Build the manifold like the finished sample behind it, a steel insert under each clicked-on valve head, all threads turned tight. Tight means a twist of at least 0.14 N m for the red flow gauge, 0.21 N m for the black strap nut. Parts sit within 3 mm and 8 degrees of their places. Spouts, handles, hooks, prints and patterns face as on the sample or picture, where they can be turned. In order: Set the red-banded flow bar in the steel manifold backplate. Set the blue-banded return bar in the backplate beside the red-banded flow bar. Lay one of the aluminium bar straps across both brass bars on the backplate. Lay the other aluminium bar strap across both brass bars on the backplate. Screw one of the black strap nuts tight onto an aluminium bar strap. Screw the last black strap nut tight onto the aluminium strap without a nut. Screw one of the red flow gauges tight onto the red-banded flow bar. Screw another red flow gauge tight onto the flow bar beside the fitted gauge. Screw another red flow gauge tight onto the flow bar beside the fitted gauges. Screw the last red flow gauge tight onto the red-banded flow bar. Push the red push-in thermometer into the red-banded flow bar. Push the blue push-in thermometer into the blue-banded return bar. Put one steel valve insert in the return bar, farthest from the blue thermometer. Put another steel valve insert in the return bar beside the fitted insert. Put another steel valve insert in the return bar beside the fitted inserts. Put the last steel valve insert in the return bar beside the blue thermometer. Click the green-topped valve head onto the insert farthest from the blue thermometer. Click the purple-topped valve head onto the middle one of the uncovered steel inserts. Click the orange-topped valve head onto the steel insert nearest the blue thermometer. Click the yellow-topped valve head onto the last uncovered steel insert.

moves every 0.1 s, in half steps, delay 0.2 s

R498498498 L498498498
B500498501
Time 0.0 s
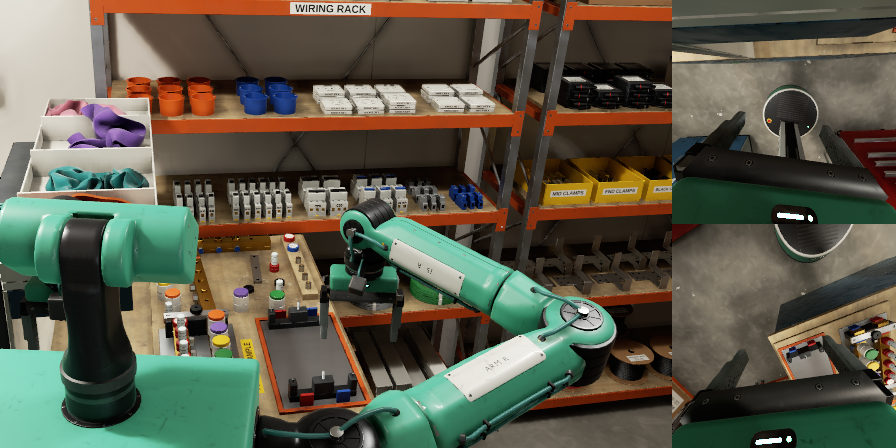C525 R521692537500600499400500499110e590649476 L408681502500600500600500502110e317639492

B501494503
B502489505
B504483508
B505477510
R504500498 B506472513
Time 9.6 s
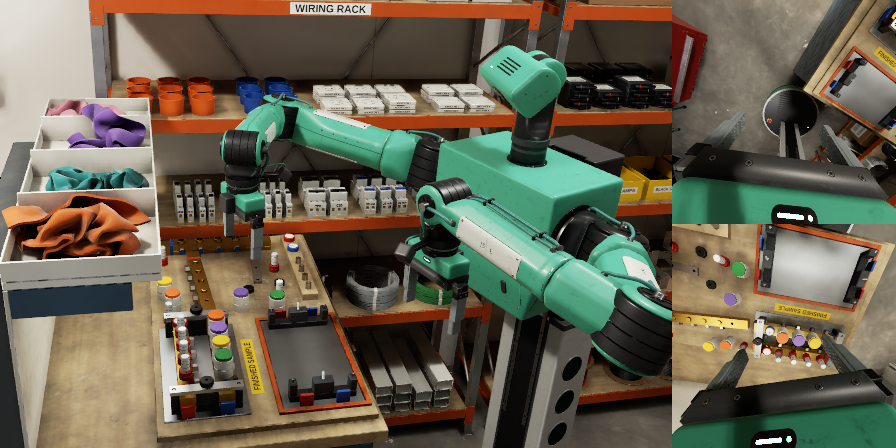C525 R461692618501600501555500416110e474649708 L551681542500600500444500583110e609639471

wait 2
R502498500500546500500
R502498500500590500500
R504498501500608500500
R504498501500610500500e500490498
R502498500500610500500
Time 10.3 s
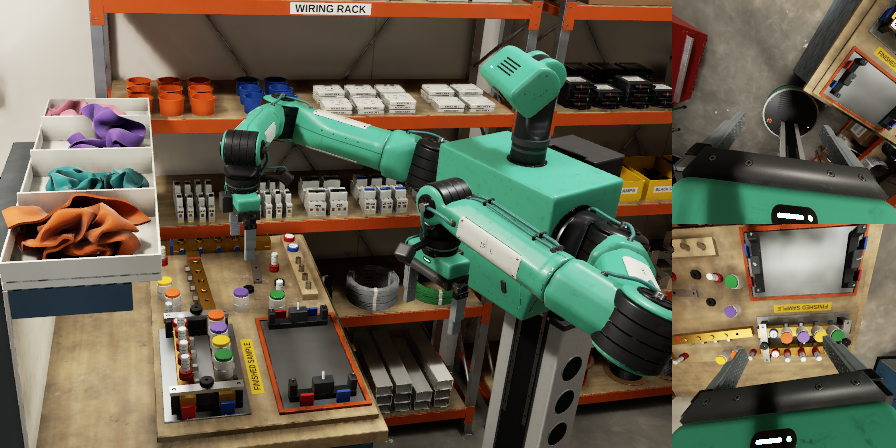C525 R461692618501600501516500401110e474649708 L551681542500600500444500583110e609639471

R502498500500610500500
R502498500500610500500
R502498500500610500500e501490496
R504498501500610500500
R504496501500610500500
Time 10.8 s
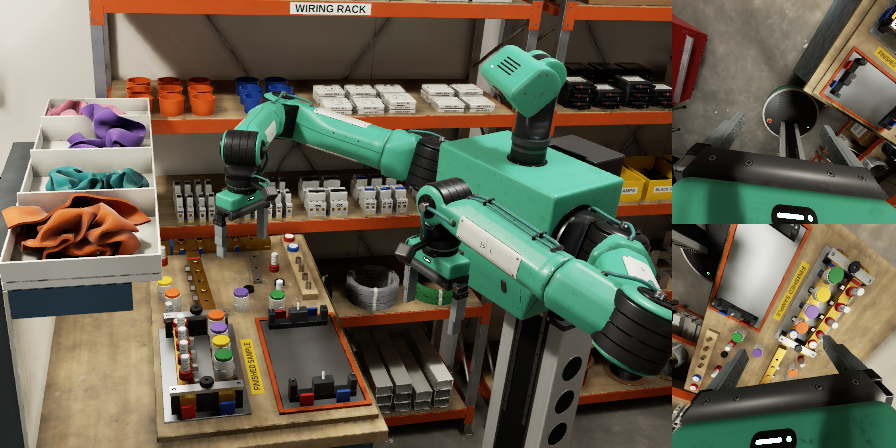C525 R461692618501600500431501427110e475647709 L551681542500600500444500583110e609639471

R504498501502610500500
R502498500502610500500e499490494
R502498500500608502500
R502498500500610502500
R504498501500610500500
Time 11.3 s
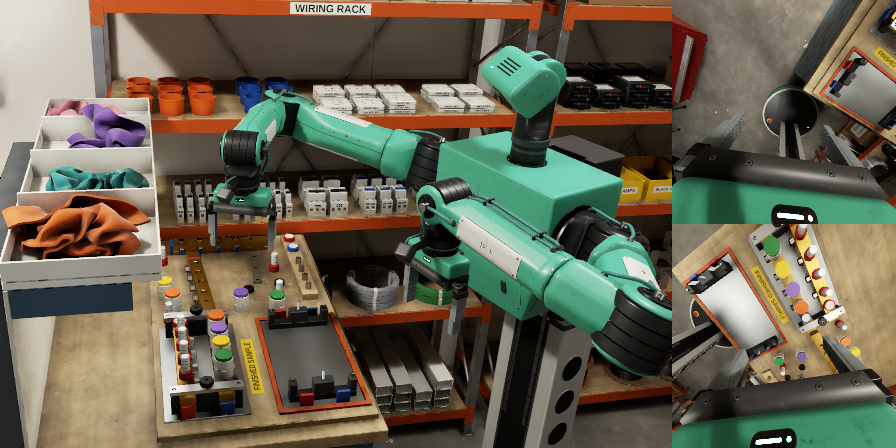C525 R461692617501600501405501531110e475645709 L551681542500600500444500583110e609639471

R502498500500608500500e500490498
R502498500500612500500
R502498502500606500460
R498506512500572500460
R490516527500538500460
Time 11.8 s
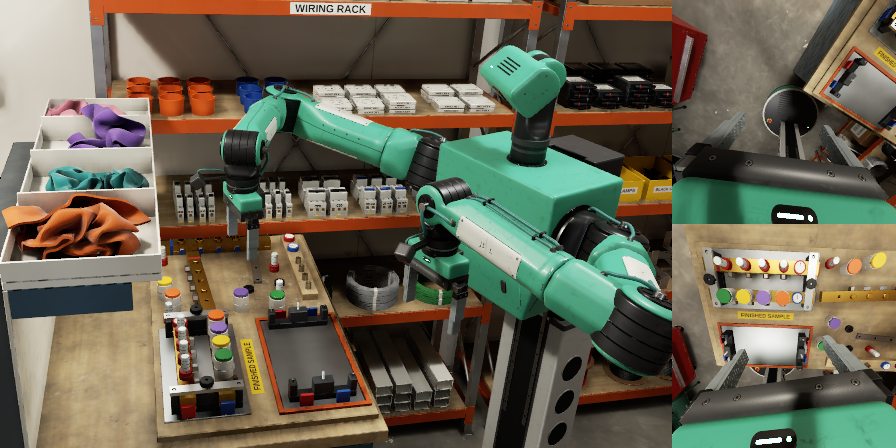C525 R461692618501600500467500594110e475643709 L551681542500600500444500583110e609639471

R479528543500528500464
R473536557500532500500e518518541
R471540560500536502500e522514544
R471540560500536502500e522516542
R473538561500536500500e521520537
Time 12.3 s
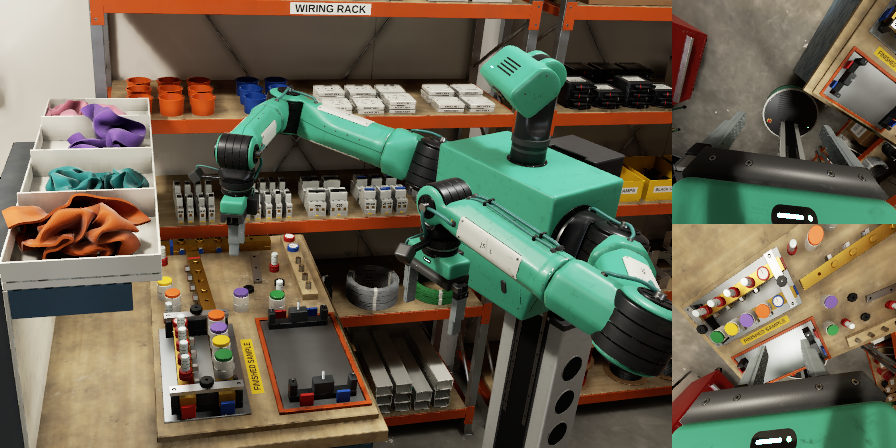C525 R456699628501600500516499599048e480647719 L551681542500600500444500583110e609639471

R473540561500536500500e519524533
R471540560502536502500
R471540560502536502500
R471538560500536500500
R473538559500536500500
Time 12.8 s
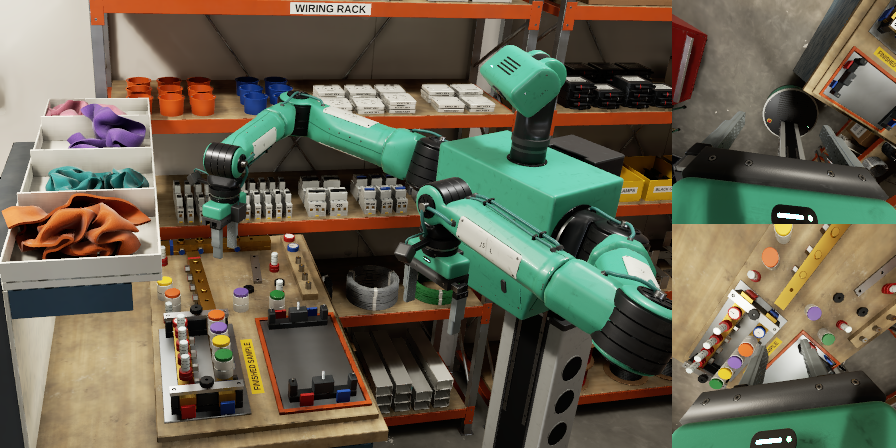C525 R448709642501600500545499589048e485652728 L551681542500600500444500583110e609639471

R473538559500536502500
R471540560500536502500
R471540560500536500500
R471540560500536500500
R471540560500536500500
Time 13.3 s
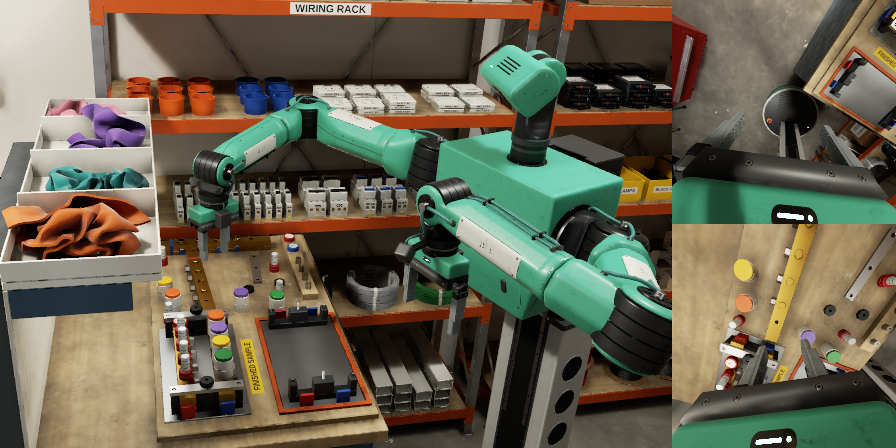C525 R439722661500600500575500567048e492657737 L551681542500600500444500583110e609639471

R471538560500536502500
R473538559500536502500
R474536555500534500500
R482532542500526500500
R488524525500516502500
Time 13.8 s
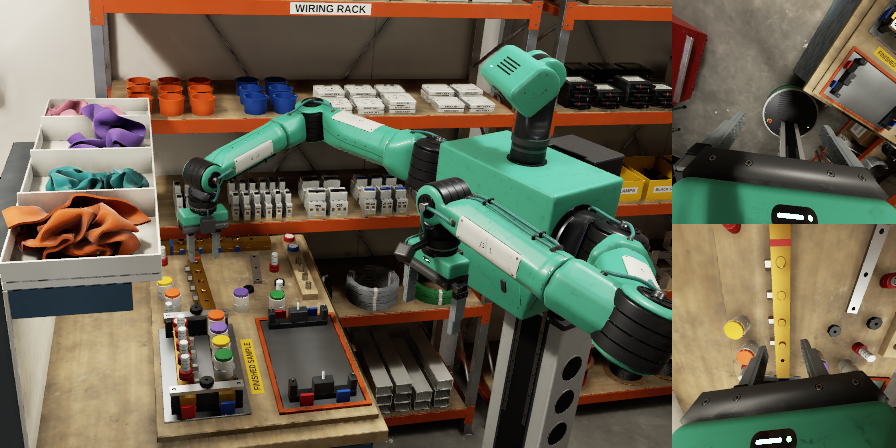C525 R431733677500600500592500538048e496660741 L551681542500600500444500583110e609639471

R497512510
R502502502
hold
hold
hold
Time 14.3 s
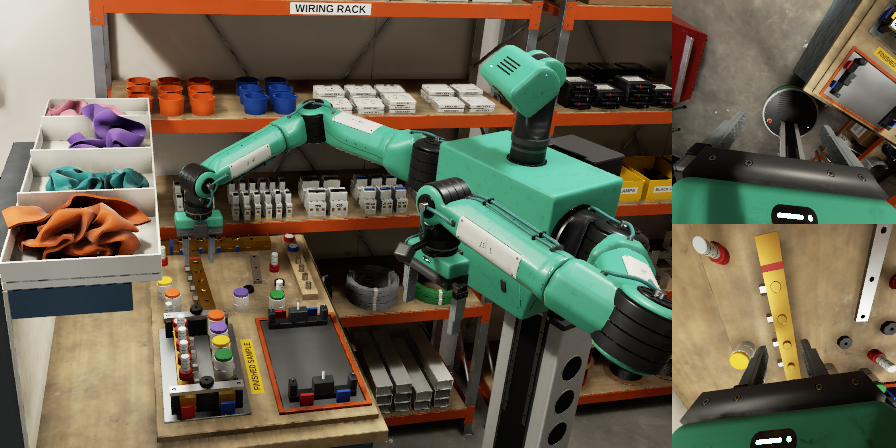C525 R428738682500600500596500529048e497661742 L551681542500600500444500583110e609639471

hold
R504496499
R505494497
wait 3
R503516507
R502538512
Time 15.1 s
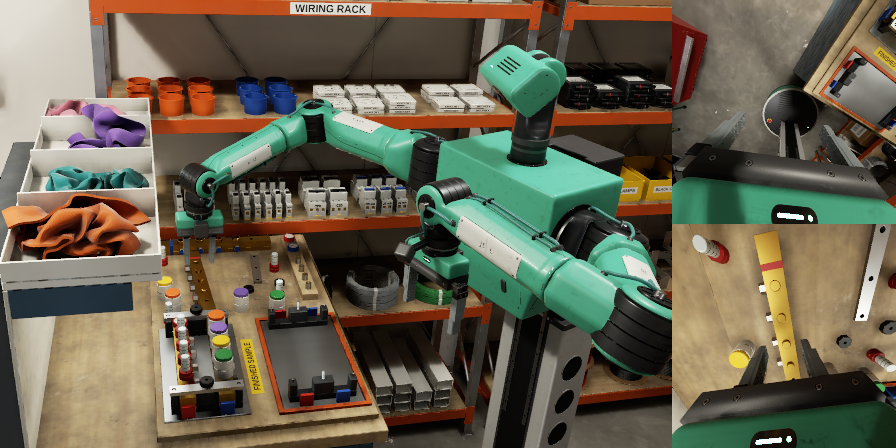C525 R428737681500600500596500529048e497660742 L551681542500600500444500583110e609639471

R502558512
R501566508e482502483 Le498504500
R501552504
R502528500
R506514501
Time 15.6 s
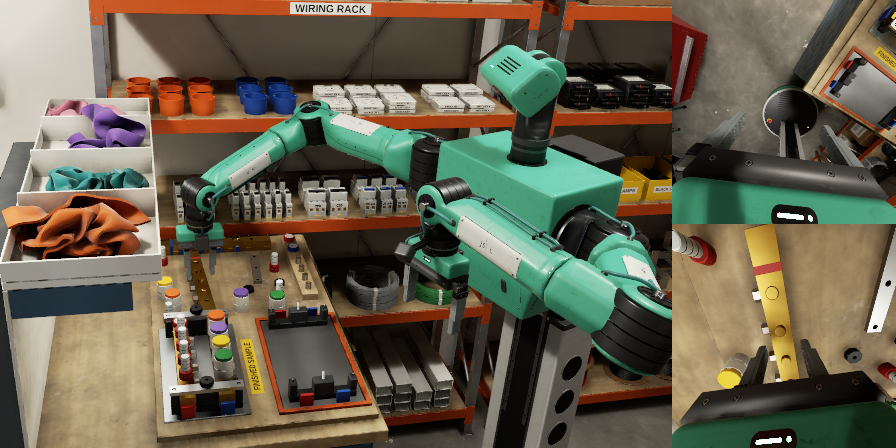C525 R428750684500600500596500529048e495661740 L551681542500600500444500583110e609639471

R504502501
hold
R502496500502500500460
R502496498502500500460
R502496498500500500460
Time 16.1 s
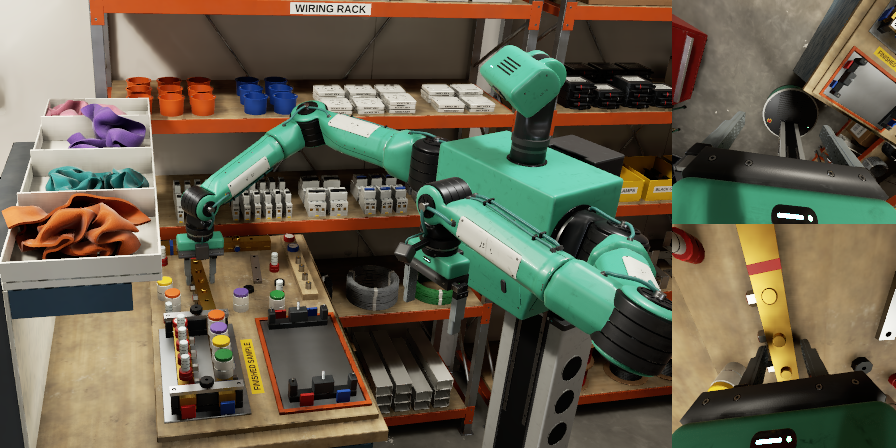C525 R428753684500600500596500529048e494662739 L551681542500600500444500583110e609639471

R504498499500500500490
R504498499500500500490
R504498499500500500490
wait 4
R502478498
R504452499
R503416496498498502500
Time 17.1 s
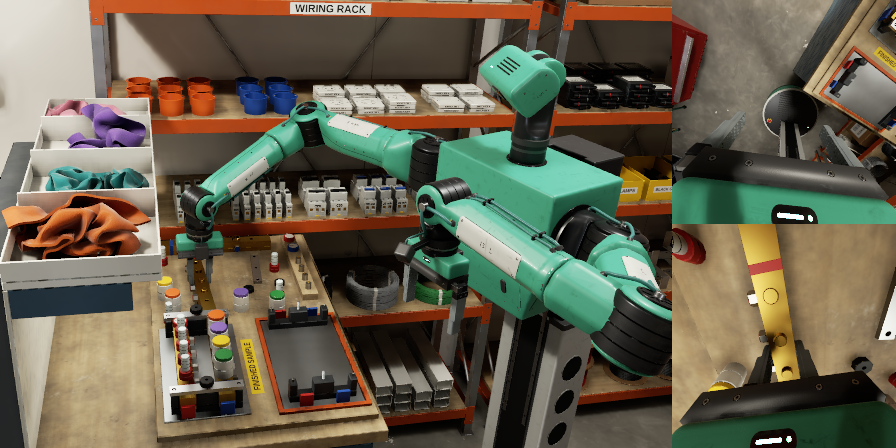C525 R428753684500600501596499529032e494662739 L551681542500600500444500583110e609639471

R509392493498494502500
R517402484498482500500
R524428475500470500500
R527454472500464500500
R527468472500462500500
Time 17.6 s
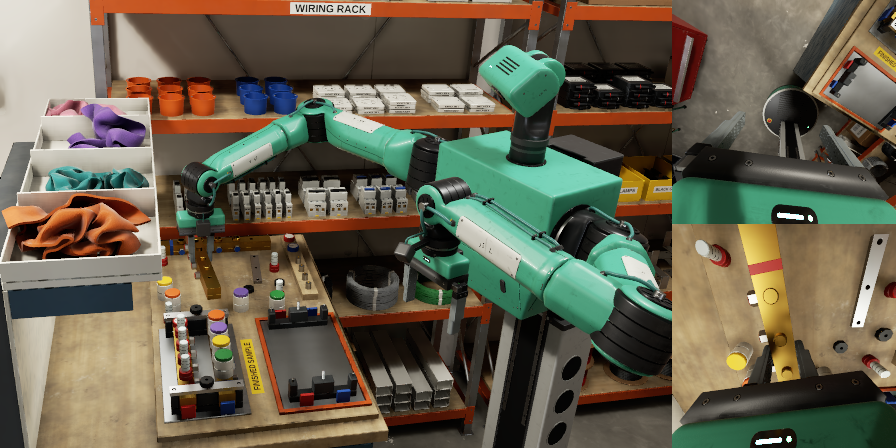C525 R430735683500600500594500535032e498660743 L551681542500600500444500583110e609639471

R529474472498462500500
R530474472498462500500
R530474472498462500500
R528476472500464500500
R529478470500464500500
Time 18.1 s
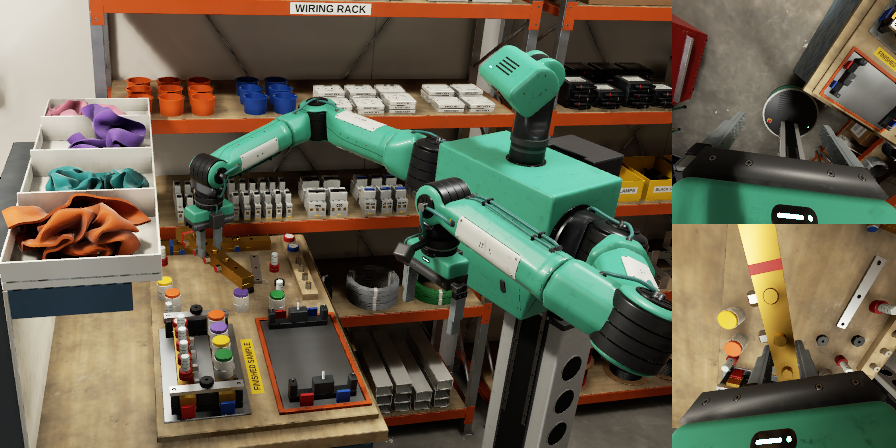C525 R436728675500600500575500566032e498660743 L551681542500600500444500583110e609639471

R529478470500464500500
R528476472500464500500
R529476472500464500500
R529480472500462500500
R530482472498462500500e491490491 Le498502500
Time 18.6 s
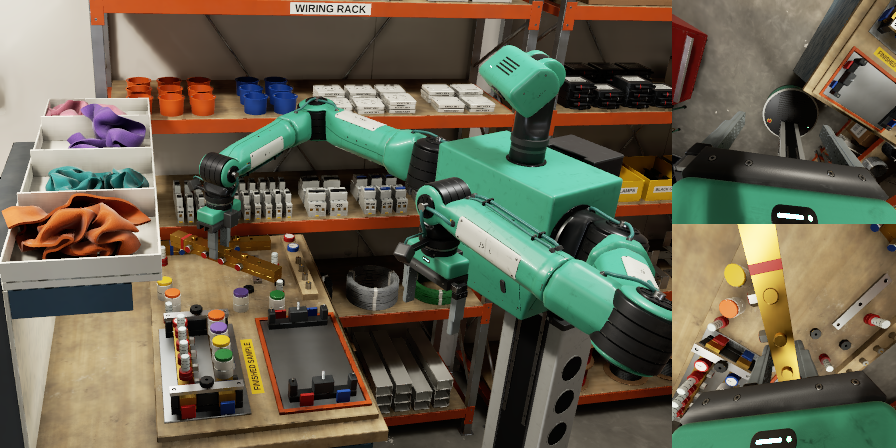C525 R443724668500600501548499588032e498659743 L551681542500600500444500583110e609639471

R530484472498464498500
R529484472500464500500
R529488472500464500500
R528490474500464500500
R530490474500464498500
